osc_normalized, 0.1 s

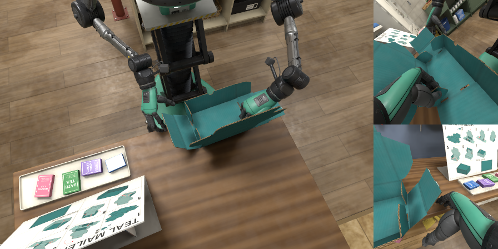R 364 -157 839, 31 47 -83, 81 -58 -2, 96, tips 15 -10 124, 21 99 126, 4 103 126, -13 104 122, -27 99 105. L 455 129 852, 6 -1 -100, -5 100 -1, 0, tips 18 -40 123, 21 -53 126, 4 -49 123, -12 -46 120, -27 -49 110. Base. Camera 700 -198 1598, -35 12 -93, 32 95 1

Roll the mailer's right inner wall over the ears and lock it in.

[0.000, 0.000, 0.000, 0.000, 0.000, 0.000, -1.00, 0.000, 0.000, 0.000, 0.000, 0.000, 0.000, 0.000, 0.000, 0.000, 0.000, 0.000, 0.000, 0.000, 0.000, 0.000, -0.007, -0.040, 0.002, 0.003, 0.001, -0.003, 1.00, 0.000, 0.000, 0.000, 0.000, 0.000, 0.000, 0.000, 0.000, 0.000, 0.000, 0.000, 0.000, 0.000, 0.000, 0.000, 0.000, 0.000, 0.000]
